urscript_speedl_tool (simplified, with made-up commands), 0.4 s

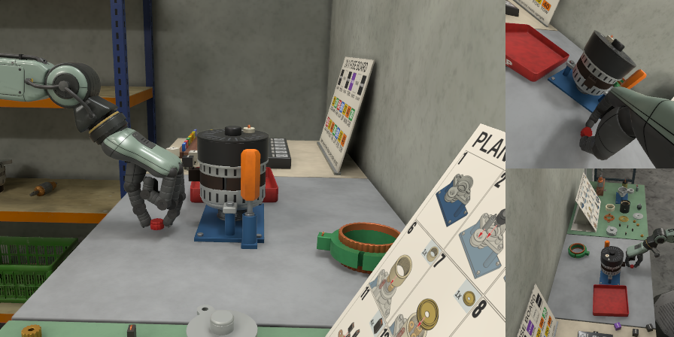R -163 294 794, 0 100 0, 100 0 -2, 9, tips 19 36 149, 21 75 149, 8 54 76, -13 52 67. Base. Camera 323, 0 25 97, 100 -2 0

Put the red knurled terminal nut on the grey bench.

speedl(in_tool([0.000, -0.001, 0.023, 0.00, 0.00, 0.00]), a=5)
rq_move(255)
set_thumb([0.000, 0.000, 0.000])
set_index([0.000, 0.000, 0.000])
set_middle([0.000, 0.000, 0.000])
set_ring([0.000, 0.000, 0.000])
set_base([0.000, 0.000, 0.000])
